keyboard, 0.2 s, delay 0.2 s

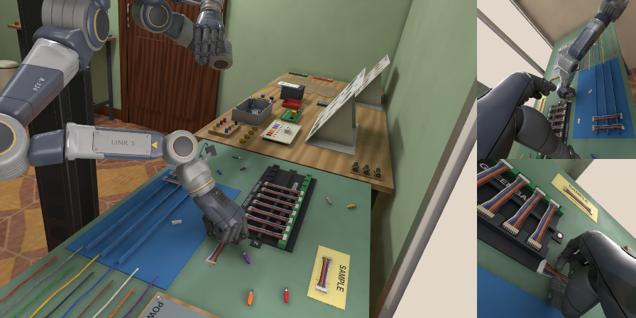R 30 495 588, 2 100 -1, 93 -3 -36, 2, tips 17 34 106, 19 59 108, 6 45 63, -10 42 56, -22 41 51. L -82 172 932, 1 97 -26, -5 26 96, 96, tips 15 12 123, 21 -106 124, 4 -106 125, -13 -107 122, -28 -104 102. Base. Camera 490, 5 44 90, 99 -12 0

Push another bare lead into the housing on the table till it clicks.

R> d1 w3 x2
